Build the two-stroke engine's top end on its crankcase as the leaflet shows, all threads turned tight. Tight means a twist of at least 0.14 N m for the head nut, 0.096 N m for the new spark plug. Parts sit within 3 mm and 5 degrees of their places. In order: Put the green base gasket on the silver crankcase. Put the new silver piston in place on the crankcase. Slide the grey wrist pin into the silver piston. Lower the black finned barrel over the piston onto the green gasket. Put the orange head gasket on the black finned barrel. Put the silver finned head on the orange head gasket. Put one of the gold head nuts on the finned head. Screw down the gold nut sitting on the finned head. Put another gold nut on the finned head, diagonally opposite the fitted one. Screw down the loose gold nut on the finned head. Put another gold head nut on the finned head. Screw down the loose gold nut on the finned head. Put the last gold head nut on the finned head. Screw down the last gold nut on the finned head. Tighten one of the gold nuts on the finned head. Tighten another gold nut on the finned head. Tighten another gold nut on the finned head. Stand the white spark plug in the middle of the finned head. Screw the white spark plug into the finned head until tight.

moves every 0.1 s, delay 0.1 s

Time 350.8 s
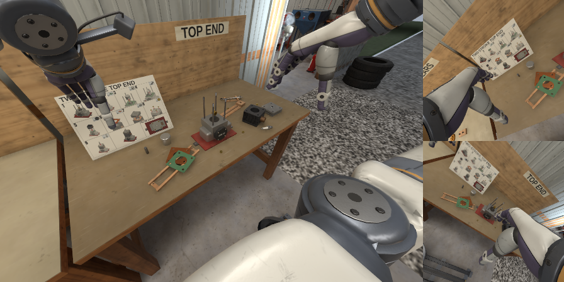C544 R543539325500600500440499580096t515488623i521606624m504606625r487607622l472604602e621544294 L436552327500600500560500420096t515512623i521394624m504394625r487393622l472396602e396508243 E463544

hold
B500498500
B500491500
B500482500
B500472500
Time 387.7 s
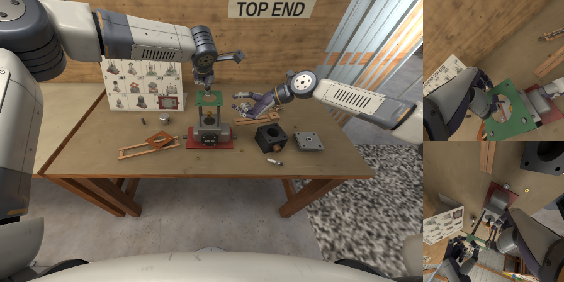C551 R519588369403500526500600500016t515525625i515568625m506543574r490540566l479539560e617556294 L496588381499600498501498400008t518469607i518436608m506455562r490458556l478458551e430519311 E500550

R482500505 Le497506502
R486500504 L500501500
R488500503
R490500502 Lt500490495r500499500
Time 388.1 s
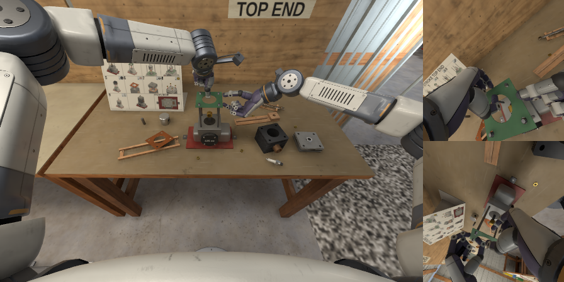C551 R512588371403500526500600500016t515525625i515568625m506543574r490540566l479539560e614556297 L496589381499600498501498400008t518469607i518436608m506455562r490458556l478458551e429520312 E500550

hold
R498500501
hold
hold
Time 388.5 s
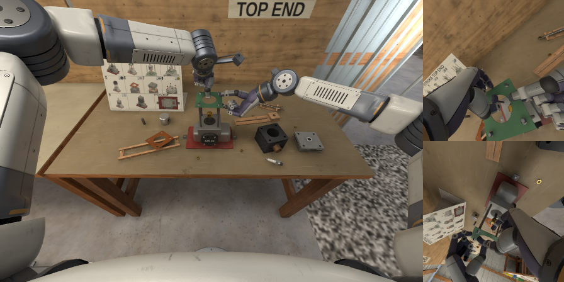C551 R510588372403500526500600500016t515525625i515568625m506543574r490540566l479539560e612556299 L496589381499600498501498400008t517469607i518436608m506455562r490457556l478458551e429520312 E500550

hold
Rt501507500i500496500
hold
Rt500506500i500496500
Rt500506500i500495500
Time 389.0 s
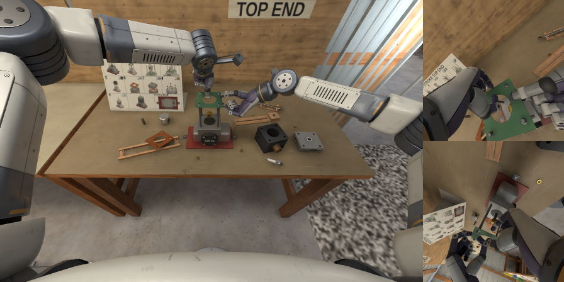C551 R510588372403500526500600500008t515531625i515564625m506543574r490540566l479539560e612556299 L496589381499600498501498400008t517469607i518436608m506455562r490457556l478458551e429520312 E500550

hold
Rt500505500i500495500
Rt500505500i501495500
Rt500505500i501495500
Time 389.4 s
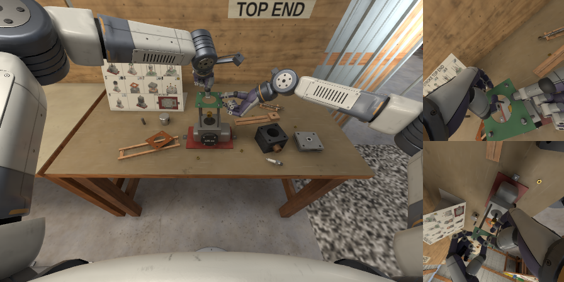C551 R510588372403500526500600500000t515537625i516559626m506543574r490540566l479539560e612556299 L496589381499600498501498400008t517469607i518436608m506455562r490457556l478458551e429520312 E500550

Rt500506500i501495500
Ri500495500
Ri500495500
Rt500505498i500496498m500500499r500500499
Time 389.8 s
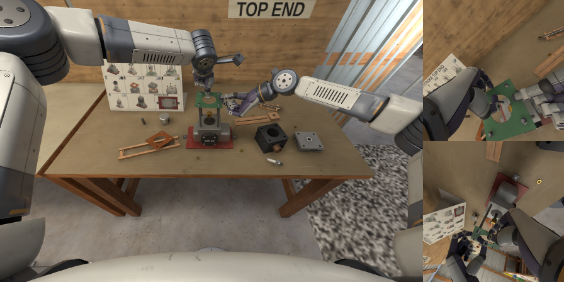C551 R510588372403500526500600500000t515541625i516555626m506543574r490540566l479539560e612556299 L496589381499600498501498400008t517469607i518436608m506455562r490457556l478458551e429520312 E500550

Rt500507497i501495497m500500497r500500497l500500498
hold
Rm500500497r500500497l501500497
Rm500500497r500500497 Lt500492496i501507497
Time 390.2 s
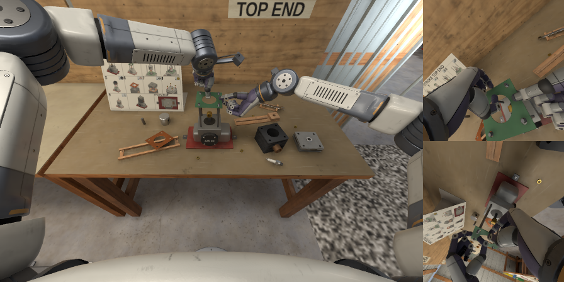C551 R509588372403500526500600500000t515542624i516555625m506543572r490540564l479539558e612556299 L496589381499600498501498400008t517469607i518436608m506455562r490457556l478458551e429520312 E500550

Rt500505498i501494498m500500497r500500497l500500498 Lt500497499i500502499
Lt500501500i500499500
Rm500500497r500501498l500501498 Lt500504501i500497500
Lt499506501i499494500
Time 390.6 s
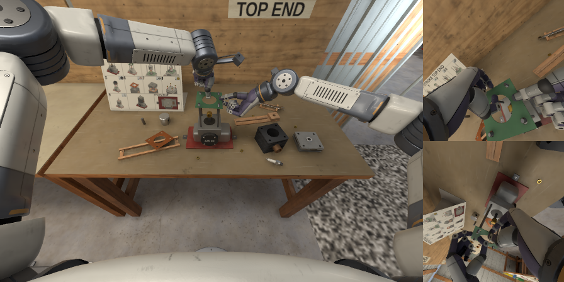C551 R510588372403500526500600500000t515542624i516555625m506543568r490540560l479539555e612556299 L496589381499600498501498400010t517470607i518435608m506455562r490457556l478458551e429520312 E500550

Lt499509501i499493500m500501505r500502503l500501501
Lm500502507r500503504l501502505
Lt500504499m500501508r500502506l500501504
Lm500500506l500501503
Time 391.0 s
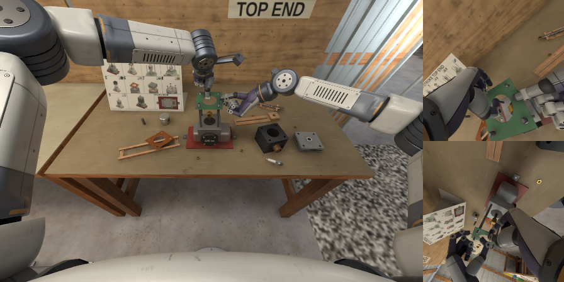C551 R510588372403500526500600500000t515542624i516555625m507543567r490541560l479540554e612556299 L496589381499600498501498400021t517478608i517428608m506457569r490460560l479460555e429520312 E500550

Lm500500505l500500502
Lr500500502
Lr500500502l500500502
Lr500500502
Lr500500502l500500502
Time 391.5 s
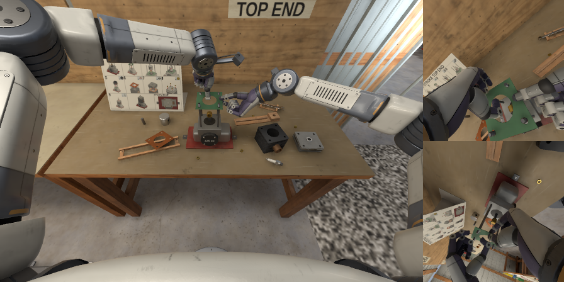C551 R510588372403500526500600500000t515542624i516555625m507543567r490541560l479540554e612556299 L496589381499600498501498400021t517478607i517428608m506457574r490460565l478460558e429520312 E500550

hold
Lr500500501
L500497500l501501501
L500491500
R500502500 L500481500
R500506500 L500471500
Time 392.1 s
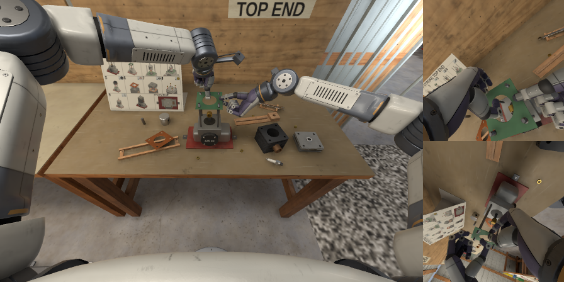C551 R510588372403500526500600500000t515542624i516555625m507543567r490541560l479540554e612556299 L496587381499600498501498400021t517478607i517428608m506457574r490460566l479461560e429519311 E500550

R500512499 L500468500
R500518499 L500473499
R500523500 L500482499e501491496
R500525500
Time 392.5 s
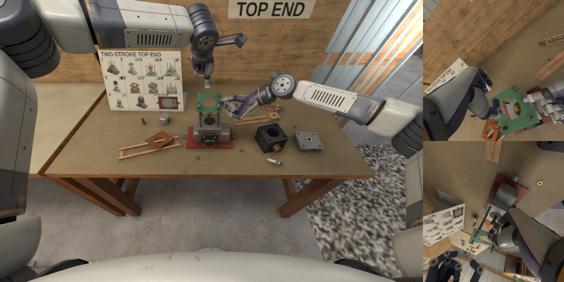C551 R509592372403500526500600500000t515542624i516554625m507543567r490541560l479540554e612558299 L496576381499600498501498400021t517478607i517428608m506457574r490460566l479461560e428516310 E500550

R501525499 L500498500
R501524499
R500524500e498509500
R501524499e497508501
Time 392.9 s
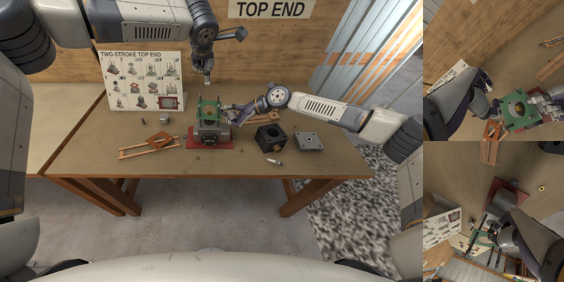C551 R509602372403500526500600500000t515541624i516554625m507543567r490541560l479540554e611563299 L496574381499600498501498400021t517478607i517428608m506457574r490460566l479461560e429515309 E500550

R500520499
R500516500
R500509500
R500504499 L500500500
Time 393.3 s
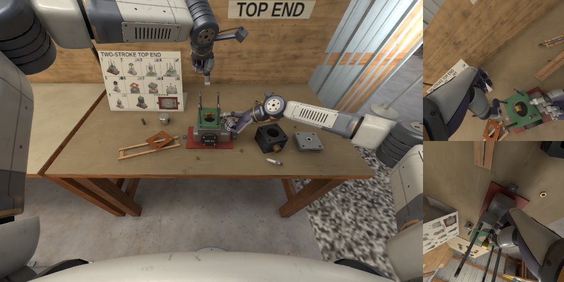C551 R509611372403500526500600500000t515542624i516554625m507543567r490541560l479540554e610567299 L496574381499600498501498400021t517478607i517428608m506457574r490460566l479461560e429515309 E500550

hold
hold
hold
hold
R501501500t500503499i500498499
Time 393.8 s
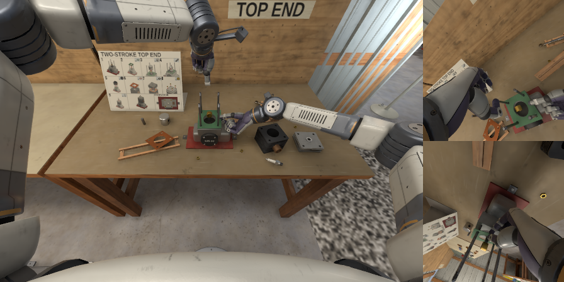C551 R510612372403500526500600500000t515541624i517553625m507543566r490541560l479540554e609568299 L496574381499600498501498400021t517478607i517428608m506457574r490460566l479461560e429515309 E500550

R502502499t500501500i500501500
R503503499t500498500i500502500
R504504499t500496499i499505500
R505505499t500490499i499512501m500500502r500500502l500500501
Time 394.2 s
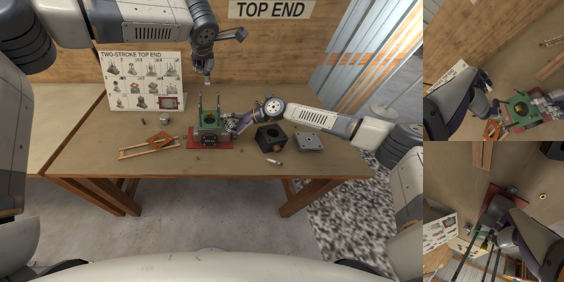C551 R510612372403500526500600500000t515538625i517552624m507543566r490541560l479540554e610568298 L496574381499600498501498400021t517478607i517428608m506457574r490460566l479461560e429515309 E500550

R506505498t500490499i498516501m500501503r500500503l500499503
R506505498t500493500i498518502m500501504r500500503l500499504
R505505498t500498500i497518502m500501504r500500503l500499504
R507502498i498512502m500500502l500500502
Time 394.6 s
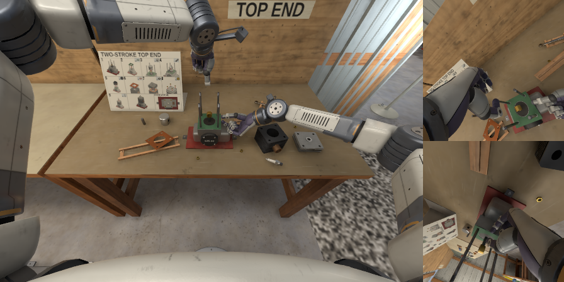C551 R512614371403500526500600500010t515529624i516563624m507544569r490541562l479539557e611569297 L496574381499600498501498400021t517478607i517428608m506457574r490460566l479461560e428515309 E500550

R512498497t500496501m500500502r500500502l500500501
R517493495i500501500r500500502
R521486495t500496500i501496499m500500502l501500501
R525478494i501495500
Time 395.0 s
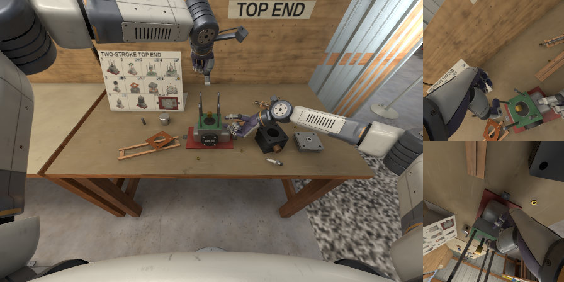C551 R518613369403500526500600500019t515525625i514573626m507544572r490541565l478539559e616568293 L496574381499600498501498400021t517478607i517428608m506457574r490460566l479461560e429515309 E500550

R526472493
R521476494m500499501
R515483496
R508492498500500500500
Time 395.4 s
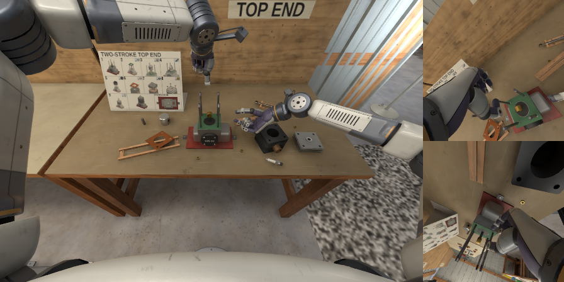C551 R527604367404500526500600500018t515524624i515570626m507544574r490541566l479539560e621564288 L496574381499600498501498400021t517478607i517428608m506457574r490460566l479461560e429515309 E500550

R502497500
hold
hold
hold
hold
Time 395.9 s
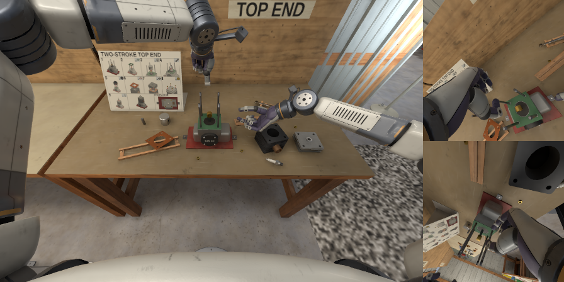C551 R529602366404500526500600500017t515524624i515569626m507543574r490541566l479539560e622564287 L496574381499600498501498400021t517478607i517428608m506457574r490460566l479461560e429515309 E500550

Lt500502504i500496506m500500505
Lt501510513i501486515m499498521
Lt501522517i504475516m499477542
Lt500529512i506473509m500445544
Lt500524503i505485502m501447528
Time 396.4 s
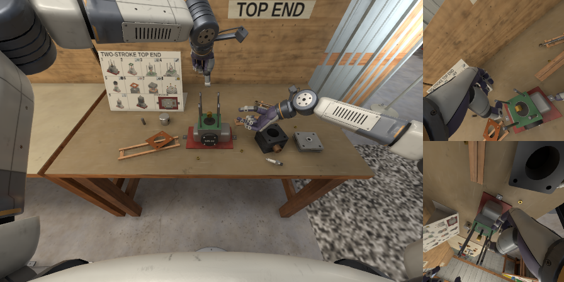C551 R529602366404500526500600500017t515524624i515569626m507543574r490541566l479539560e622564287 L496574381499600498501498400041t518489620i517412623m505454597r490460566l479461560e429515309 E500550

Lt498512499i504496500m501463509
Lt498505499i502498500m501482500
hold
hold
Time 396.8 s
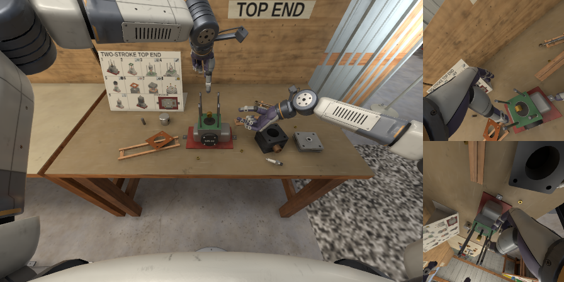C551 R529602366404500526500600500017t515524624i515569626m507543574r490541566l479539560e622564287 L496574381499600498501498400096t516512623i524395625m506396626r490460566l479461560e429515309 E500550

Li500499500
hold
hold
R501499500502499499500 L496505502t499489502i500506501m500506500
R502498501506497499500 L489511504t499484502i500513501m500512500
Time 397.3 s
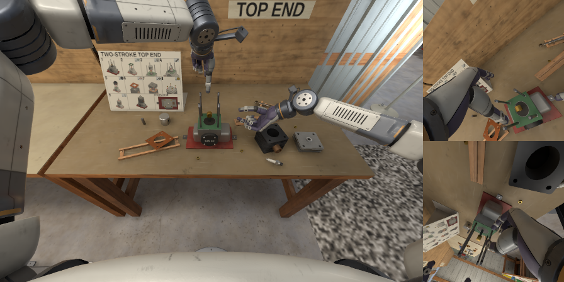C551 R529602366404500526500600500017t515524624i515569626m507543574r490541566l479539560e622564287 L496574381499600498501498400096t516512623i524395625m506394625r490460566l479461560e429515309 E500550

R503497503511494497500 L479521508500501500500m500512500
R503496504516491496500e501500499 L469530511500502499500t500497500m500510500
R504493505520489495500 L462538514500502499500t500498499m500505500
R505491505523487494500 L457542516501502500500t500499500i500499500m500501500e473521500
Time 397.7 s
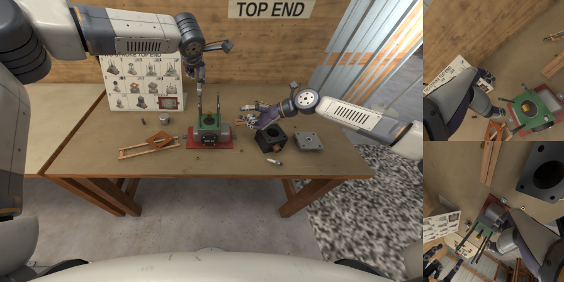C551 R530600367401501517504598518017t515524624i515569626m507543574r490541566l479539560e622564286 L486584385500600498499498400075t515498625i523408626m506408625r490460566l479461560e423519310 E500550

R505491505525486493500 L456543516501502500500t500492500i500502500m500503500r500500499l500500499e475522500
R505491505525486492500 L456543515501502500500t500497500i500501500m500502500r499500500e476523499
R506491505525486492500 L456544516501502500500t501492500i500504500m500505500r500500498l500499498e477528499
R505491505525487492500 L457543516501502499500t500504500i500501500m500499500r500500501l500500501e481526499
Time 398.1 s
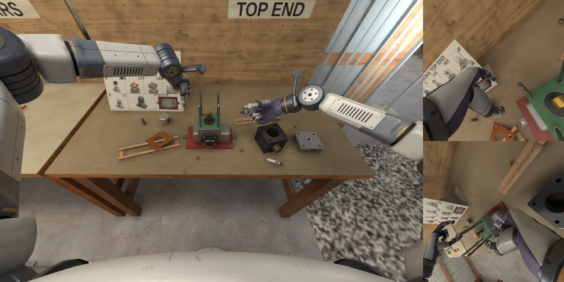C551 R532596369401510497506583555017t515524624i515569626m507543574r490541566l479539560e623565286 L466604392499600499496499400067t515492625i523410626m506411625r490460565l479461559e410531310 E500550

R505491505525487491500 L460541515501502499500t500504500l500500501
R505489505525487491500 L464535513501502500500
R506489505525487490500 L474524509
R505489504525487490500 L485515506500501500500
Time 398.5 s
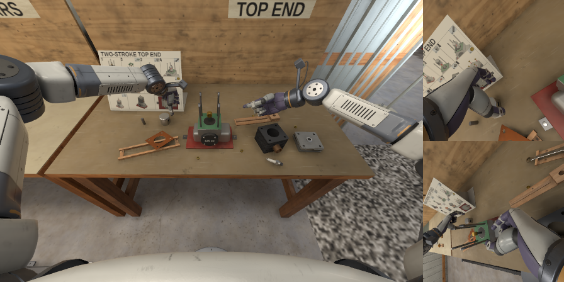C551 R535593370405526485503558582017t515524624i515569626m507543574r490541566l479539560e623566285 L452618397500600500493500400071t515496625i523410626m506410625r490460566l479461560e405541309 E500550

R506488504525487490500 L494507503
R506488504525487490500 L498502501
R506488504525488489500
R505489504524489489500e501496500
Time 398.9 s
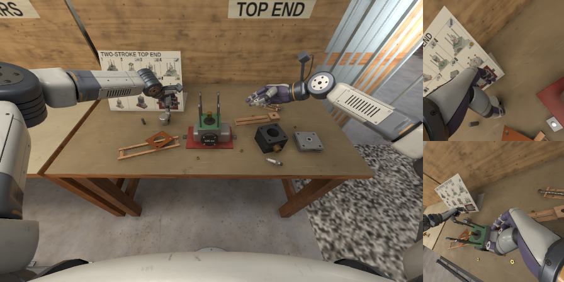C551 R537589372414546481492525596017t515524624i515569626m507543574r490541566l479539560e622567285 L450620398500600500492500400071t515496625i523410626m506409625r490460566l478461560e404542309 E500550

R504489503524489489500
R505489503524488488500
R505489503525488487500
R504489503525489487500
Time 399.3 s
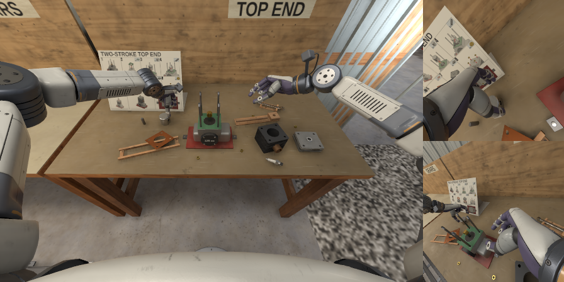C551 R540584374426566487478494597017t515524624i515569626m507543574r490541566l479539560e623565285 L450620398500600500492500400071t515496625i523410626m506409625r490460566l478461560e404542309 E500550

R504490502524489487500
R504490501524489487500
R503490501524489486500
R503491501524490486500e503496497
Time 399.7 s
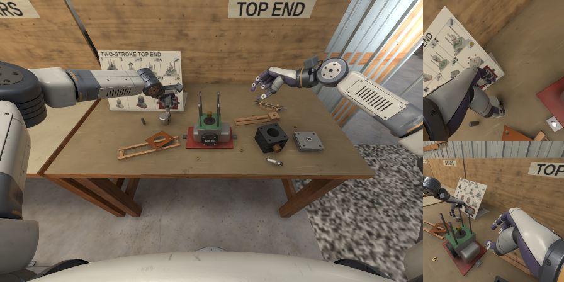C551 R542581375441581502459468586017t515524624i515569626m507543574r490541566l479539560e623565285 L450620398500600500492500400071t515496625i523410626m506409625r490460566l478461560e404542309 E500550

R503491501524490486500
R504492500523491486500
R504493500521492487500
R503494500517493489500
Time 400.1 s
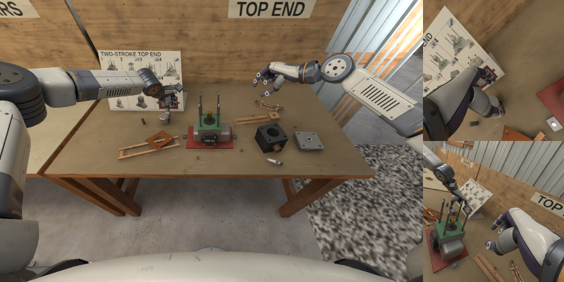C551 R544578376456587524441452566017t515524624i515569626m507543574r490541566l479539560e625564283 L450620398500600500492500400071t515496625i523410626m506409625r490460566l478461560e404542309 E500550

R502496501512495492500
R501497501508497495500
hold
hold
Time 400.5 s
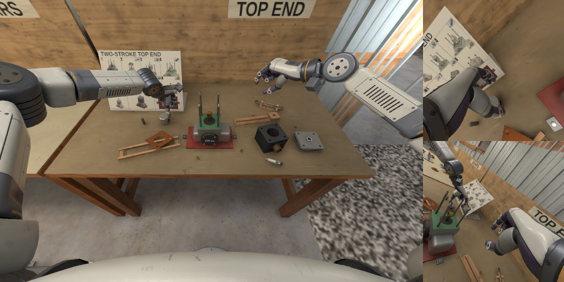C551 R545576376462587533434450556017t515524624i515569626m507543574r490541566l479539560e625565283 L450620398500600500492500400071t515496625i523410626m506409625r490460566l478461560e404542309 E500550

hold
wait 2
L493504500
L485508500500501500500
L474514501e490507496
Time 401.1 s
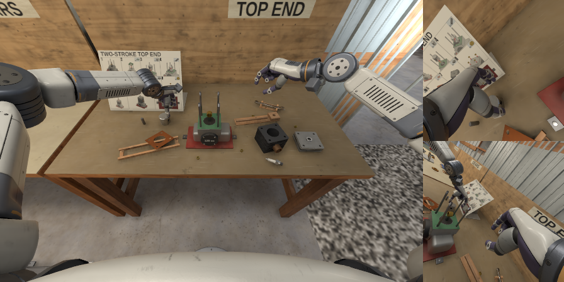C551 R545576376462586533434450556017t515524624i515569626m507543574r490541566l479539560e625565283 L447621398500600500492500400071t515496625i523410626m506409625r490460566l478461560e403543309 E500550

L470517502500502500500e489509495
L477518501
L489518500
L497515500
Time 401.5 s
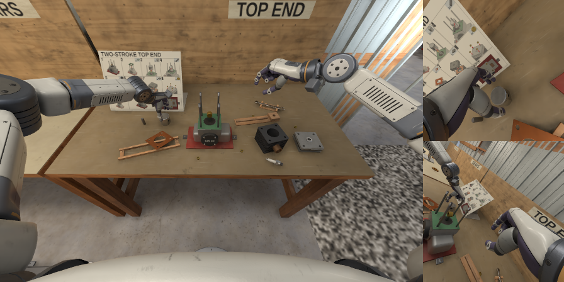C551 R545577376462587533434450556017t515524624i515569626m507543574r490541566l479539560e625565283 L439628399500600500490500400071t515496625i523410626m506409625r490460566l478461560e400547307 E500550

L499513500
L500508500
hold
hold
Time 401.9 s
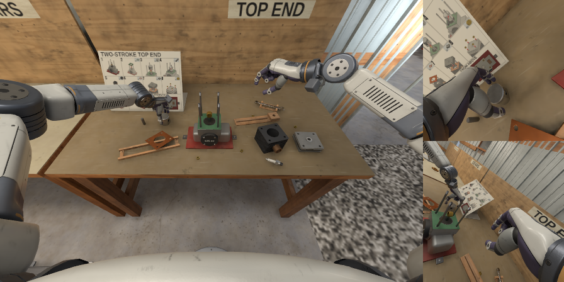C551 R545577376462587533434450556017t515524624i515569626m507543574r490541566l479539560e625565282 L438632399500600500490500400071t515496625i523410626m506409625r490460566l478461560e400550308 E500550

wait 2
Lt500489500i500511500m500512500
hold
Lt500490500i500510500m500512500
Lt500498500i500505500m500505500
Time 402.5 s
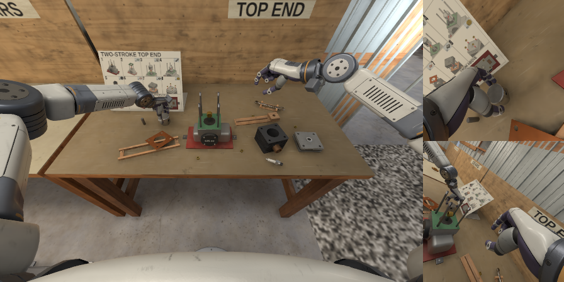C551 R545577376462587533434450556017t515524624i515569626m507543574r490541566l479539560e625565282 L438632399500600500490500400055t515489625i523419626m506418625r490460566l478461560e400550308 E500550

Lt500498500
Lt500501500i500501500
Lt501488498i500506499m500506498r500500498l500500499
Lt502476495i499512498m500511497r500500497l501500497
Lt502475495i499512498m500512497
Lt501479496i499512498r500500497l501499497
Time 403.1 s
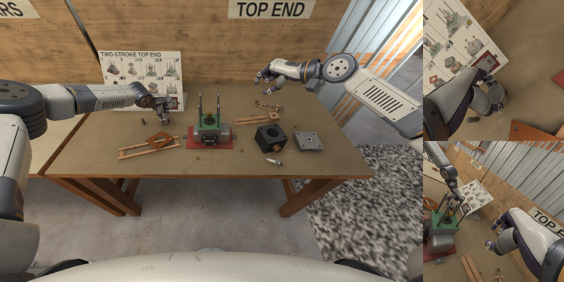C551 R545577376462587533434450556017t515524624i515569626m507543574r490541566l479539560e625565282 L438632399500600500490500400045t515484624i524424625m506424625r490460565l479461559e400550308 E500550

Lt500485497i499510498m500509498r500500497l501500497
Lt500489498i499508499m500507499
Lt500492499i499505499m500505499r500500497l500500498
L500499500t500494500i499503500m500503500l500500498
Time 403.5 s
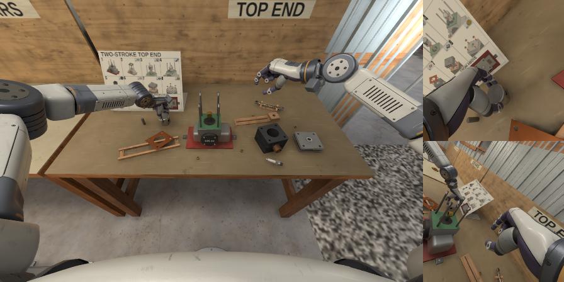C551 R545577376462587533434450556017t515524624i515569626m507543574r490541566l479539560e625565282 L438632399500600500490500400045t515485624i524425625m507425625r490460561l479461555e400550308 E500550

L500496500t500495500r500499498l500499499
L500491500i500502500
L500483500r499498500
L501474499500502500500t500495499m500502499r499499501l500500501
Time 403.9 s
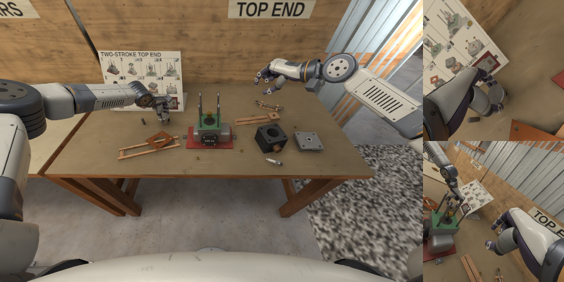C551 R545577376462587532434450556017t515524624i515569626m507543574r490541566l479539560e625565282 L438630399500600500490500400047t515486625i524424626m507424626r490459559l479460553e399548307 E500550

L506462497500508500500r500500502l500500502e493482494
L511453495500514500500t501496500e492478492
L515444493500518500500t501493500m500503500
L517441492500520500500t501492500i499503500
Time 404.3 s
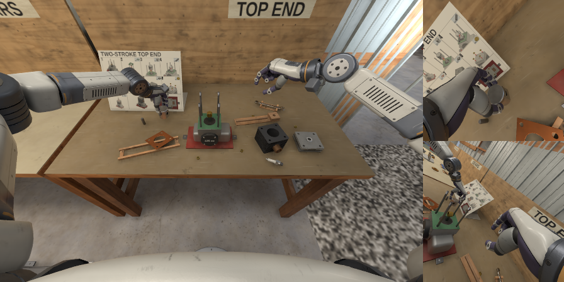C551 R545577376462587532434450556017t515524624i515569626m507543574r490541566l479539560e625565282 L441614397500600500477500403047t515486624i524424626m507424625r490459561l479460555e396540304 E500550

L518438492500522500500t500491499i499504499m500504499r500499498l500500499
L518437492500522500500t500493499l500500498
L518439492499522500500t500495499i500503499m500503499l500500499e505485499
L519439492499522500500t500496500r499500500e510483502
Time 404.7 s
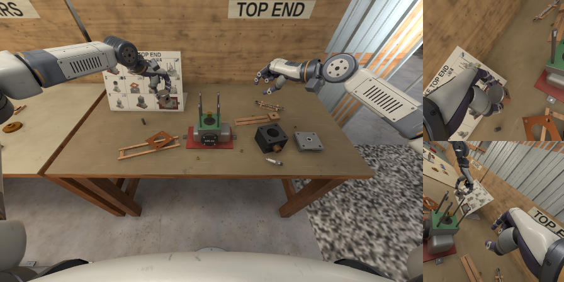C551 R545577376462587533434450556017t515524624i515569626m507543574r490541566l479539560e625565282 L447592394500600500453500412046t515486625i524424625m507424625r490458559l478460554e395537302 E500550

L525443489500523500500t500494500e513485504
L531451486500523500500t500491499i499504500m500504499e516487506
L540465482500524500500t501489499r500500499l501499499e519490508
L547476479500524500500t501491499r500499498e520494510
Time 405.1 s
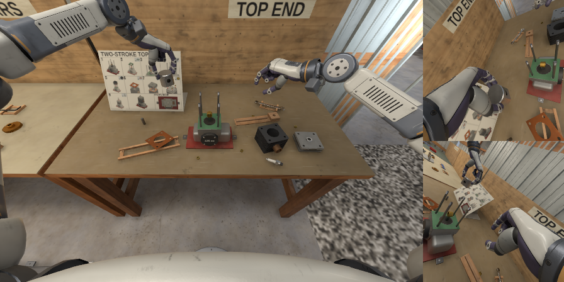C551 R545577376462587532434450556017t515524624i515569626m507543574r490541566l479539560e625565283 L457569390500600500427500431047t515486625i524424625m507424625r490458559l478460554e400530304 E500550

L554489476499523500500t500493499e522499511
L557497474499523500500t500494499i500503499m500503499e524501512
L559502473499523500500r500500501e526502511
L556506474500521499500t500495500l500501501e526504512
